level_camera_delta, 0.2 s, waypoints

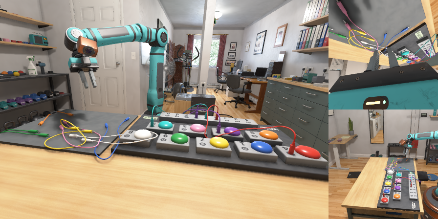R -321 110 697, 38 85 -37, 70 0 72, 25. Base. Camera 289, 1 29 96, 100 -3 0

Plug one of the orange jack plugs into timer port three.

R424507533492483490500 B500500500
